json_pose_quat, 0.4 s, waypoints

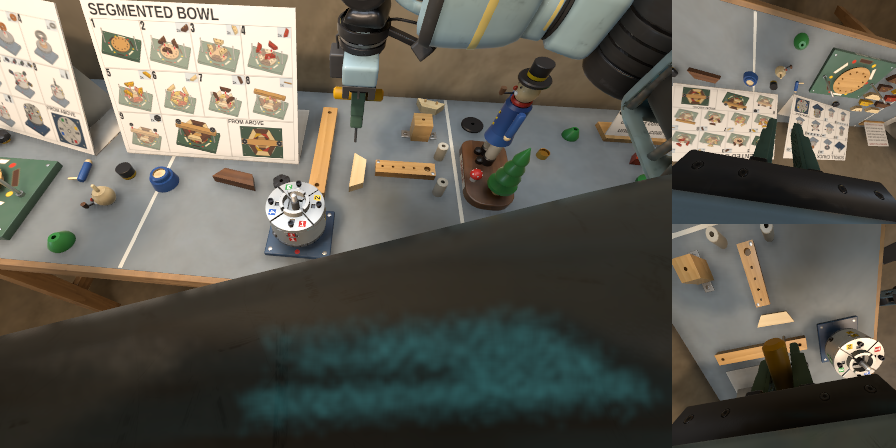R 508 -161 190, 0 0 -100, -94 34 0, 18. L 467 380 315, 58 -1 -82, 30 94 19, 21. Base. Head -15 60. Camera 110 -17 540, 48 -13 -87, -26 -97 0
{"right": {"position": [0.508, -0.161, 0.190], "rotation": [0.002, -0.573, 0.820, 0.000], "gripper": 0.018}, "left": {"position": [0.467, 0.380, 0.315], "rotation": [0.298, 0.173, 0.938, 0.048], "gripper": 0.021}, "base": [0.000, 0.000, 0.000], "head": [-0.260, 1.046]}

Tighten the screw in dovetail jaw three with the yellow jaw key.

{"right": {"position": [0.464, -0.073, 0.210], "rotation": [-0.003, -0.573, 0.819, 0.000], "gripper": 0.000}}
